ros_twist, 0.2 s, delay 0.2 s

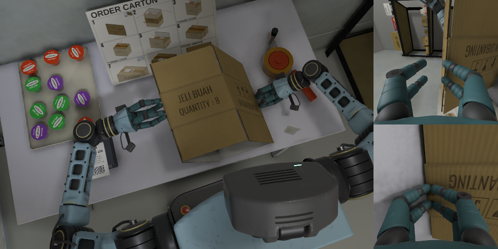R 402 -253 29, 2 76 -65, 2 65 76, 0, tips 19 -17 130, 19 -1 125, -19 -1 126, -19 -16 131. L 411 102 267, -2 -100 9, 0 -9 -100, 28, tips 19 19 129, 19 -24 130, -19 -24 130, -19 19 129. Base. Camera 96 128 1250, 24 -8 -97, -33 -94 0

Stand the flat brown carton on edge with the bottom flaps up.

right_twist: {linear: {x: 0.003, y: 0.043, z: -0.002}, angular: {x: 0.00, y: 0.00, z: 0.00}}
right_gripper: {position: 0.015}
right_thumb: {thumb_x: 0.000, thumb_y: -0.013, thumb_z: 0.005}
right_index: {index_x: 0.000, index_y: 0.065, index_z: 0.009}
right_middle: {middle_x: 0.000, middle_y: 0.065, middle_z: 0.009}
right_ring: {ring_x: 0.000, ring_y: -0.025, ring_z: 0.008}
left_twist: {linear: {x: 0.001, y: -0.172, z: 0.011}, angular: {x: 0.38, y: 0.00, z: -0.01}}
left_gripper: {position: 0.039}
left_thumb: {thumb_x: 0.000, thumb_y: 0.014, thumb_z: -0.001}
left_index: {index_x: 0.000, index_y: -0.015, index_z: 0.000}
left_middle: {middle_x: 0.000, middle_y: -0.015, middle_z: 0.000}
left_ring: {ring_x: 0.000, ring_y: 0.013, ring_z: 0.004}
cmd_vel: {linear: {x: 0.000, y: 0.000}, angular: {z: 0.00}}
